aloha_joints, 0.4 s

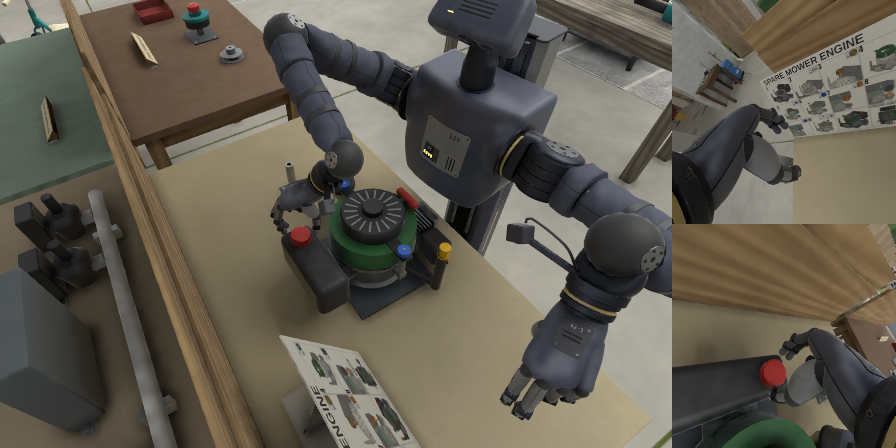R joints 126 14 -116 107 92 -91 130, 496 -71 952, 0 0 -100, 69 -72 0, 52, tips 15 13 124, 24 81 126, 7 80 126, -10 40 66, -21 39 59. L joints 108 82 -72 110 79 -96 41, 460 440 1072, 0 0 -100, -96 -29 0, 63, tips 15 -8 124, 24 -85 125, 6 -85 125, -10 -40 66, -21 -39 60. Torso joints 569. Base. Camera 764 449 1639, -37 -53 -76, -78 62 -4
[1.894, 1.431, -1.260, 1.918, 1.381, -1.677, 0.711, 0.65, 0.015, -0.008, 0.124, 0.024, -0.085, 0.125, 0.006, -0.085, 0.125, -0.010, -0.040, 0.066, -0.021, -0.039, 0.060, 2.202, 0.247, -2.016, 1.865, 1.600, -1.591, 2.276, 0.55, 0.015, 0.013, 0.124, 0.024, 0.081, 0.126, 0.007, 0.080, 0.126, -0.010, 0.040, 0.066, -0.021, 0.039, 0.059, 0.569, 0.000, 0.000, 0.000]

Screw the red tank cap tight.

[1.892, 1.432, -1.261, 1.920, 1.380, -1.675, 0.713, 0.65, 0.015, -0.008, 0.124, 0.024, -0.086, 0.125, 0.006, -0.086, 0.125, -0.010, -0.040, 0.066, -0.021, -0.039, 0.059, 2.297, 0.435, -2.011, 1.937, 1.577, -1.581, 2.061, 0.55, 0.016, 0.013, 0.124, 0.024, 0.081, 0.126, 0.007, 0.080, 0.126, -0.010, 0.040, 0.066, -0.021, 0.039, 0.059, 0.570, 0.000, 0.000, 0.000]
